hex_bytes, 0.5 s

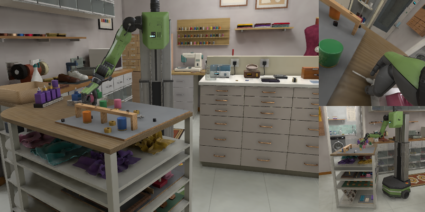R -408 365 1527, -1 100 -1, -72 -1 -69, 18, tips 15 23 124, 15 70 126, 7 43 74, -10 40 66. Base. Camera 1260, 0 24 97, 100 2 0

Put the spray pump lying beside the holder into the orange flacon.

7FC8048047F38017FDE517F78408008017B2800800800800800800800800800800
